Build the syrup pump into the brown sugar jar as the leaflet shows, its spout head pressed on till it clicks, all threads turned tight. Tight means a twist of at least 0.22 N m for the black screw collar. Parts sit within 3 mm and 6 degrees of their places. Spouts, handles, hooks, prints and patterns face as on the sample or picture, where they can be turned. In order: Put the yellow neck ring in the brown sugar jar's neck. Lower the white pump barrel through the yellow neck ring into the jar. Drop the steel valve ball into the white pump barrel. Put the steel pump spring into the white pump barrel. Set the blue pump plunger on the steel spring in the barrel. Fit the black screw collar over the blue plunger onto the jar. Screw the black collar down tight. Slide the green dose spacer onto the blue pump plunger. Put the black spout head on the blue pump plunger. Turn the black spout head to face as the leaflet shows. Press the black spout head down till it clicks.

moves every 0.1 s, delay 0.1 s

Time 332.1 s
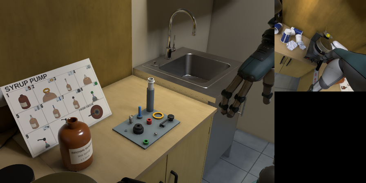C528 R564572370500600499409500458096t515488623i521606624m504606625e640588411

hold
R500498500
R500494500e500494500
R500489500e501488501
R500483500e501482501
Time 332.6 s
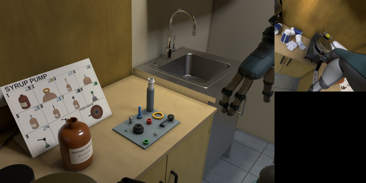C528 R564569370500600499409500458096t515488623i521606624m504606625e640586411

R500478500e499479499
R500473500e495477498
R500474500e496478498
R500477500e499479499
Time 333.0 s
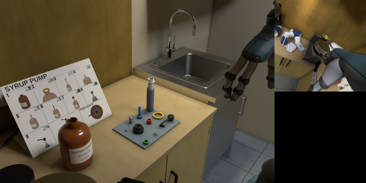C528 R564559370500600499409500458096t515488623i521606624m504606625e639579410

R500479500e500479500
R500479500e500479500
R500480500e501479501
R501479501e501479501
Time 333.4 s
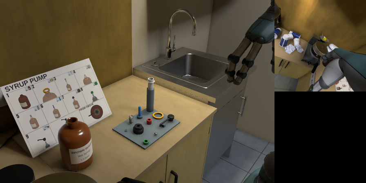C528 R564550370500600499409500458096t515488623i521606624m504606625e638570410

R501479501e501479500
R500479500e500479500
R500479500e500479500
R500479500e500479500
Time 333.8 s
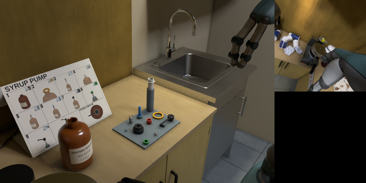C528 R564541370500600499409500458096t515488623i521606624m504606625e638561410

R500479500e500479500
R500479500e500479500
R500480500e501479500
R500480500e502479501
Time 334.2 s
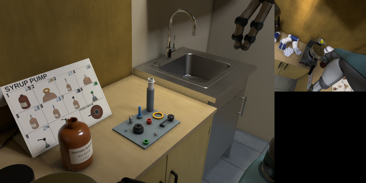C528 R564531370500600499409500458096t515488623i521606624m504606625e638550410

R500482500e503479502
R500486500e506481503
R500492500e504488502
hold
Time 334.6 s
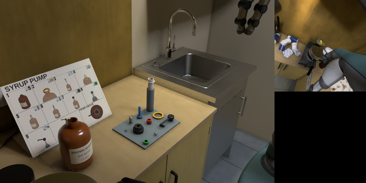C528 R564526370500600499409500458096t515488623i521606624m504606625e640542411

R500499500
hold
hold
hold
hold
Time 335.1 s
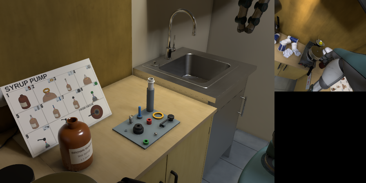C528 R564525370500600499409500458096t515488623i521606624m504606625e640542411

Ri498500500m500487500
Ri496500500m500461491
Ri495500500m501444468
Rm502455454
Ri498500500m502479461
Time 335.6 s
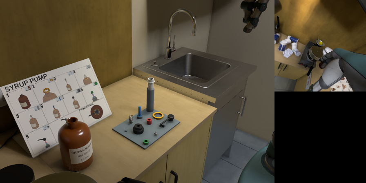C528 R564525370500600499409500458077t515488623i517605624m505555604e640542411

hold
hold
hold
R494503501500501500500t500509501i500491501
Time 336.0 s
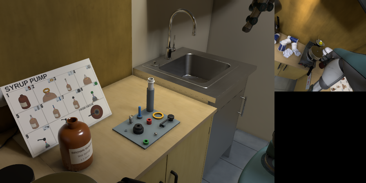C528 R564525370500600499409500458072t515488623i516605624m506544575e640542411

R486507503500503500500t500511501i500489501
R473513506500506500500t500514501i500485501
R462518509500509500500t500512500i500494500
R454522513499511500500t500515501i500485501m500500498
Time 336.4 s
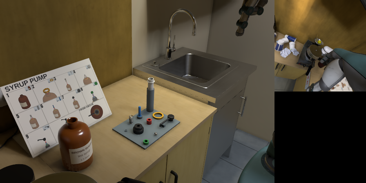C528 R556529372500600499407500464051t515501624i516591625m506544575e638542409

R452525518499512501500t500504500i500496500m500500499
R455527525499513501500t501517499i501483499m500500499
R460528532499514501500t500498499i500503499m500500501
R466529538499515501500
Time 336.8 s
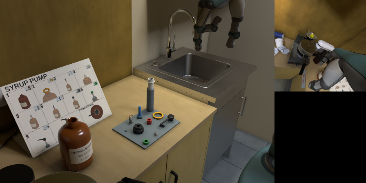C528 R539539378500600498402500479035t516512625i516581626m506544573e635541406

R471529543499516501500i499508500
R478529547498517501500
R483530549498517501500
R488530551498517502500
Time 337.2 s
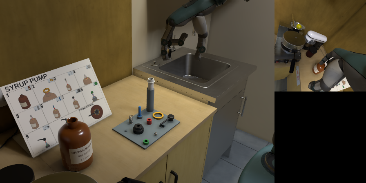C528 R526553397499600495400499505041t515509624i515586625m506544574e635541403

R492530553498518502500
R496531554498518502500
R499530554498518502500
R502531553497519503500
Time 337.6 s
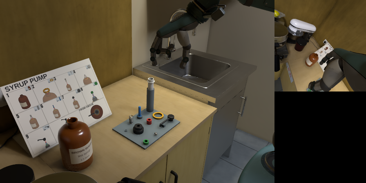C528 R523564415496600492404498527041t515508624i515586625m506544574e637541401

R504531553497519503500
R506531553497520504500
R508532552497520504500
R510532551497520504500
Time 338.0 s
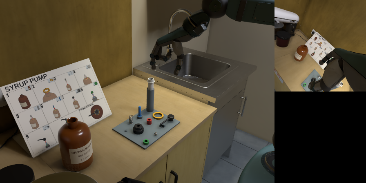C528 R524579438488599489417496555041t515508624i515586625m506544574e638542398

R511533551497520505500
R512534551496520505500
R514535549496520505500
R515535548496520506500
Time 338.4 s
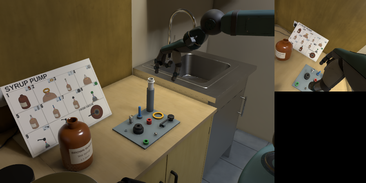C528 R528593457478597487436495577041t515508624i515586625m506544574e635541397

R516536547497520507500
R516537546497519507500
R517538545497519507500
R518539544497519508500
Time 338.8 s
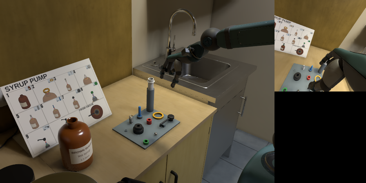C528 R533608476465593490460495592041t515508624i515586625m506544574e629540399

R518540542497518508500
R518542540497517508500
R518544538497517508500
R517545535497515508500
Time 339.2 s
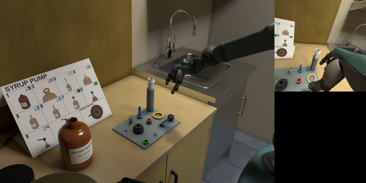C528 R539626492453588495485497599041t515508624i515586625m506544574e620541408

R515545531498514507500
R511542524499511506500
R506535516499507505500
R500524509
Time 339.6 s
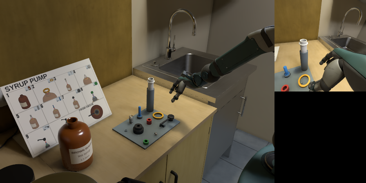C528 R544643504444583502503500600041t515508624i515586625m506544574e612543421

R496515504500500501500
R496507501
hold
hold
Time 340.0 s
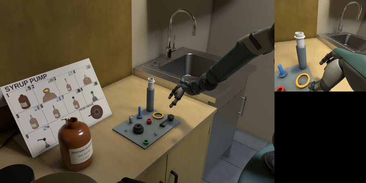C528 R542649505443582502504500600041t515508624i515586625m506544574e609544425

hold
R496507500500499500500
R490514499500498500500
R482524499500497500500
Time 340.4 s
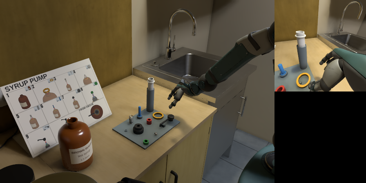C528 R541651505443582502503500600041t515508624i515586625m506544574e609545426

R478531498500496500500
R477531499500496500500
R480527499500497500500t500506500i500495500
R486519499500498500500
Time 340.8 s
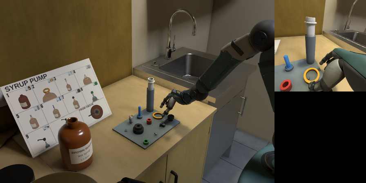C528 R531664505443582498497500600039t515509624i515584625m506544574e598552436

R491512499500498500500t500506500i500495500
R496505499t500504500i500495500
R499502500i500495500
Rt500501500i500497500
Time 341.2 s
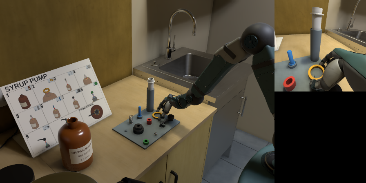C528 R529667504443582497495500600032t515514624i515579625m506544574e595554439

Rt500506500i501493500m500500498
Rt500512499i501488499m500500497
Rt500513499m500500497
R500500500t500515498i501486498m500500497
R500494500m500500497
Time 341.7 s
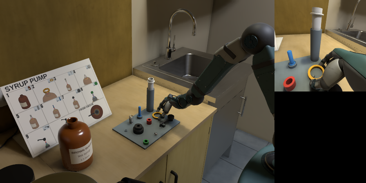C528 R529667504443582497495500600031t516515624i515578626m506544571e595554439

R500488499m500500497
R500484495m500500497
R499482490500498500500
R494479478500496500500t501514498m500500497
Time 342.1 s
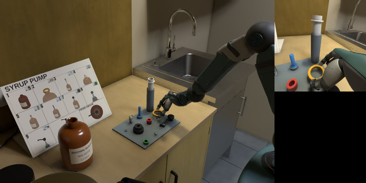C528 R529661502443582497494500600030t515515624i515578626m506544567e598550434

R490475466500493500500
R485474460500492500500m500500497
R480473458500491500500
R474473459500490500500
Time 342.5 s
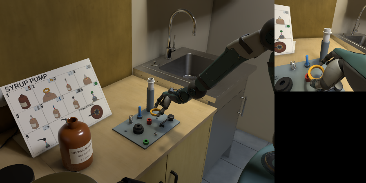C528 R523650487444582491483500599030t515515624i515578626m506544564e604545423

R470473460500489500500m500501499
R465474464500489500500
R461474467499490500500
R457475470499490500500
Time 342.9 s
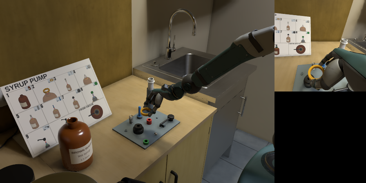C528 R509639472446582482469500595031t515515624i515578626m506545563e606543416

R455476473500491500500
R454477475500491501500
R453478477500492501500
R452479478500492501500
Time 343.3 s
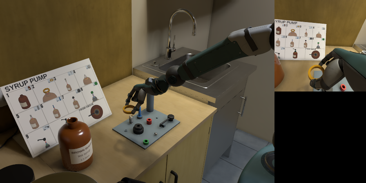C528 R490629462449582475456500590031t515515624i515578626m506545563e601545416

R452481478500493500500
R452482477499493500500
R452482476500493501500
R453483474500493501500
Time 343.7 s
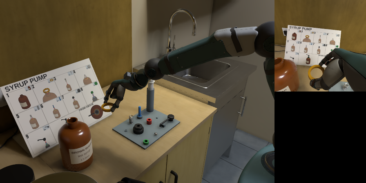C528 R470621453452582470447500585031t515515624i515578626m506545563e590549417

R455484472500493501500
R457486469500493501500
R460488467500493501500
R468493469500494500500
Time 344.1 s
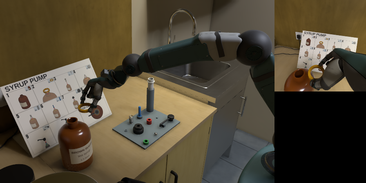C528 R451616441455582465439500579031t515515624i515578626m506545563e578555416

R476497473500495500500
R487503483t502514498
R495506492500499501500
R499505498
